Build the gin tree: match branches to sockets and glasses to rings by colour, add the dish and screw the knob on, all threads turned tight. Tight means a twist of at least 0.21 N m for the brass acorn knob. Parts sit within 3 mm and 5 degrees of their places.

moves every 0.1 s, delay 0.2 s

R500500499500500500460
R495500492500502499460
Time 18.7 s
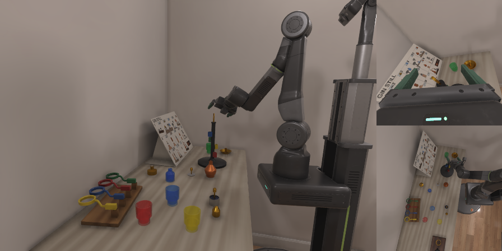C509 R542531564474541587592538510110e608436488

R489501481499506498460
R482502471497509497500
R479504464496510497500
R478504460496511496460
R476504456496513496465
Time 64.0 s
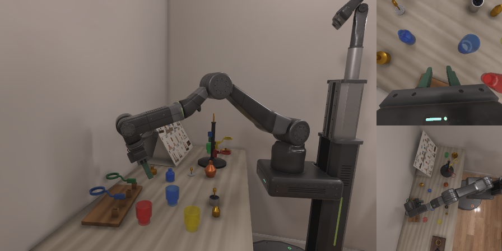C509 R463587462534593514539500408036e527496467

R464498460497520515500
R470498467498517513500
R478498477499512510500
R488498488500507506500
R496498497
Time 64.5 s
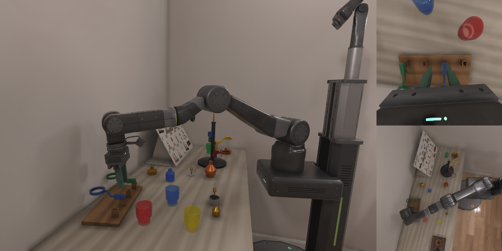C509 R442586438510600500500500400036e525508459

hold
hold
R501499501
hold
hold
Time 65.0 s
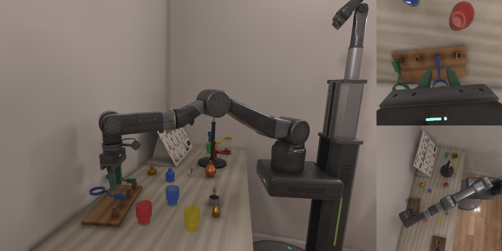C509 R438586435504600500494500400036e525510458

R501499502
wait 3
R502510502500499501500
R502522503
R502525502
R501521502
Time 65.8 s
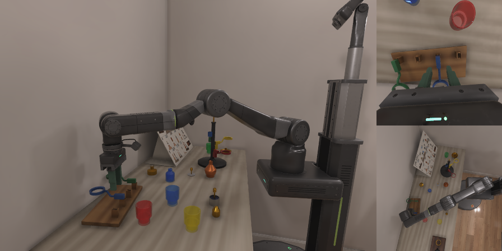C509 R439588435504600500494500400036e525510458

R501512501
hold
hold
R501498501500500500464
hold
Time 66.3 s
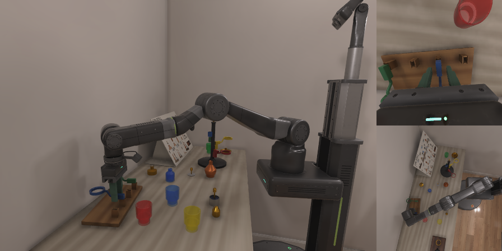C509 R439597435504600500494500400036e524514457

hold
hold
hold
hold
hold
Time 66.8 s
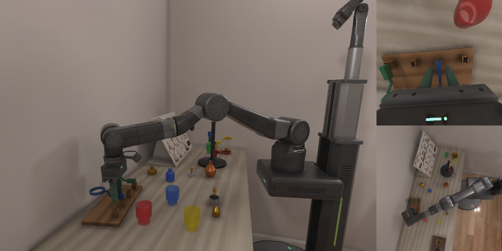C509 R439597435504600500494500400021e524514457

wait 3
R501485501
R503471503
R509465514500498500500
R517468526500496500500
R522474536500495501500
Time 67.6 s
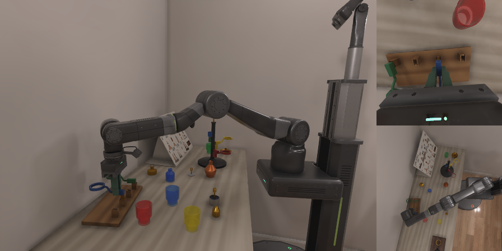C509 R439591436504600500494500400012e525510458

R526481541500494500500
R528485544500494500500
R528487545500494500500
R528487545500493500500
R528487545500493500500
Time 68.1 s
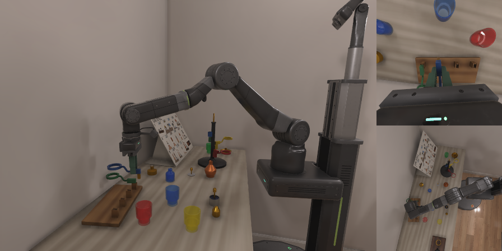C509 R451579454503600500504500400012e534483469

R529487545500494500500
R530487544501494500500
R530487543501494500500
R530487543500494500500
R530487544500493500500
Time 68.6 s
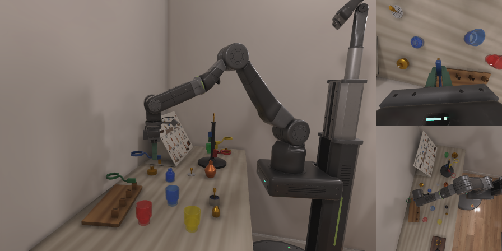C509 R468572478502600500517500401012e546465482

R530486543500493500500
R530486542500494500500
R530486542500494500500
R531486543501494500500
R531486543501494500500
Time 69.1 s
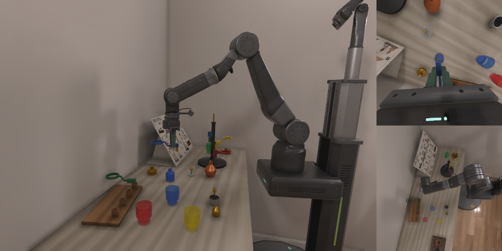C509 R485565502502600500529499404012e559453494

R530486542500494500500
R530485542500494500500
R530485542500494500500
R530485541500494500500
R530486540501494500500
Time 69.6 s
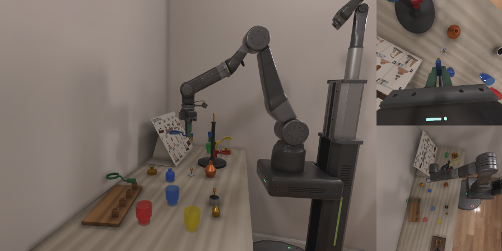C509 R502558525501600500540500408012e574445503

R529486540501494500500
R529489538500495500500
R527492535500495500500
R523497527
R518501518501498500500
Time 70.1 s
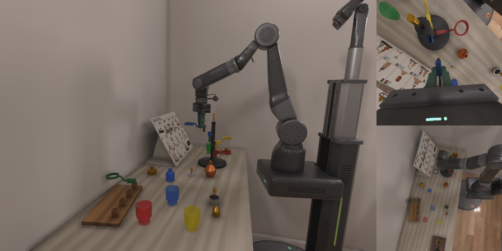C509 R519551547501600500550499414012e586441510

R510502509
hold
hold
hold
hold
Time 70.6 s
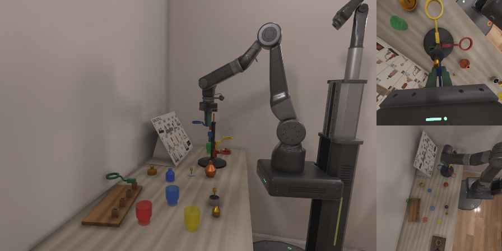C509 R527550555501600500554500416012e590440512

hold
hold
R500499498
hold
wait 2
R502504501
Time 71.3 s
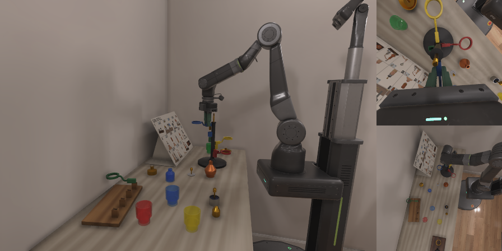C509 R527550555501600501553500415012e590440512

R502510502499499500500
R502513501
R501514500
R501513499
R501511499
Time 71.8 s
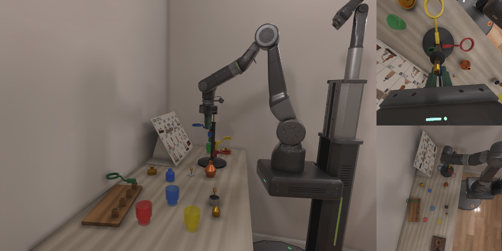C509 R527555556501600499554499416012e588441513

R501505499
hold
hold
R501501499500500500518
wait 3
R500500500
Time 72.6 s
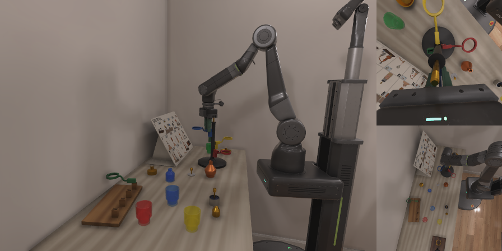C509 R527559556501600500554500416012e585441514

R500499500
hold
hold
R501486499
R499472498501500500506
R490470487503502496500
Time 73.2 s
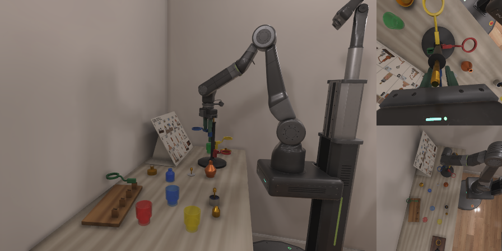C509 R527559556501600500554499416030e585442514

R480475475506504491500
R472484468507506488500
R469492464508507487500
R468498463508507487500
R468501462507507487500
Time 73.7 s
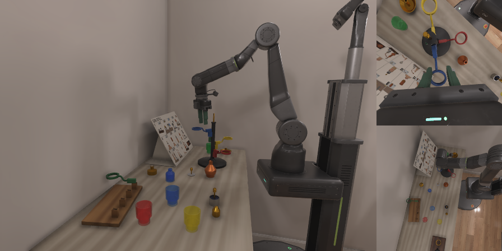C509 R519546547512599507549500413036e584441509

R469504462505507489500
R469507462504507490500
R469511463503507492500
R469514463502507494500
R470517464501508496500
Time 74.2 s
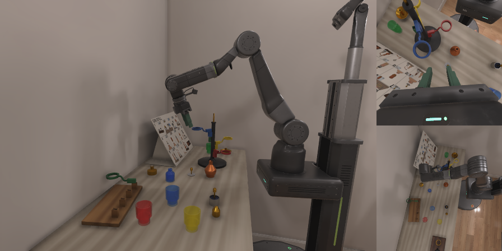C509 R500547526537592515537500407036e560452501

R470520464500508498500
R470522464500508499500
R470522464500508501500
R469523465499508503500
R469523465498507505500
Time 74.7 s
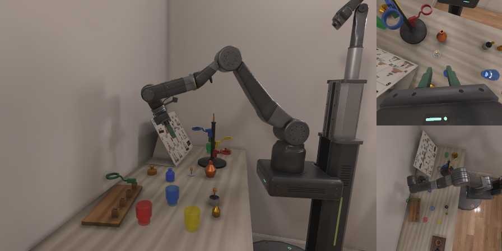C509 R482557507546588511523500403036e540469492

R468524465498507507500
R467524465499508508500
R467525466499508510500
R467525466498507511500
R467524466499507511500
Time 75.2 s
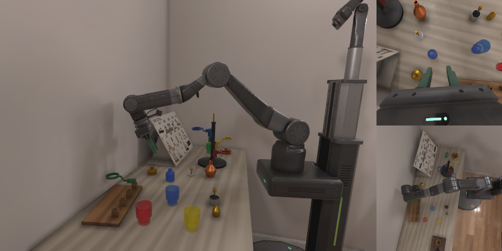C509 R463570487539592504509500400036e528486484

R467523468499507511500
R474518474499506510500
R482512482499504507500
R491505491500502504500
R497501498
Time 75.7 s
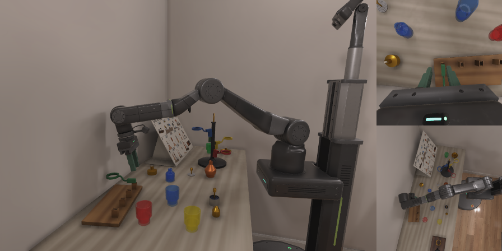C509 R445584470521598499496500400036e522500476

hold
hold
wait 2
R501499502
R502499503
hold
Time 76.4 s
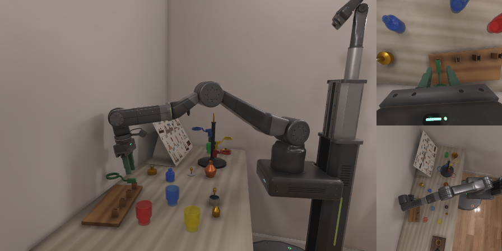C509 R442585468518598499494500400036e521503475

hold
hold
R500511501
R500522501
R501526501
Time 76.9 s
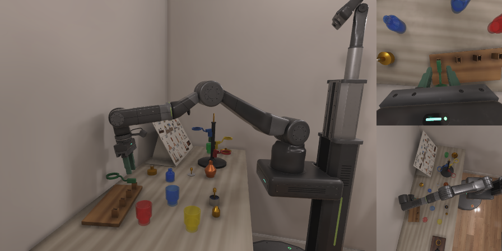C509 R443586468518598499494500400036e522502475

R501521501
R501512501
hold
hold
R501499501500500501464
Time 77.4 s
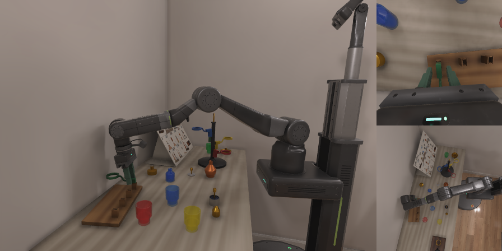C509 R442597468518598499494500400036e519508475

hold
hold
hold
hold
hold
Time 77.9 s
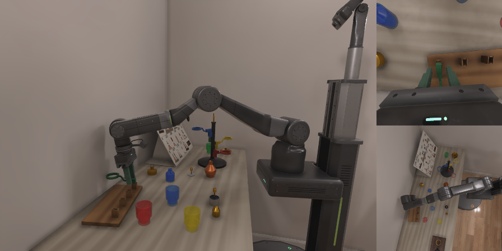C509 R442597469517598499494500400025e520507475

hold
hold
R501486500
R503473502
R510468512499501500500
R519472524499502500500
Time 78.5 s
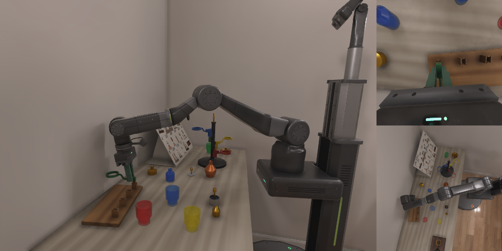C509 R442593468517598499494500400012e520506475

R525478533500503500500
R529484537500504500500
R530488539500504500500
R531490540501504500500
R532491539501504500500
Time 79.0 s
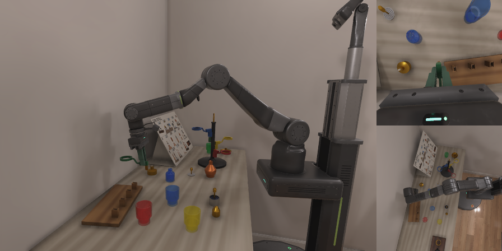C509 R455581483517599497488499401012e528486483

R532491540500504500500
R531491541500504500500
R531492541500504500500
R531491541500505500500
R530491541501505500500
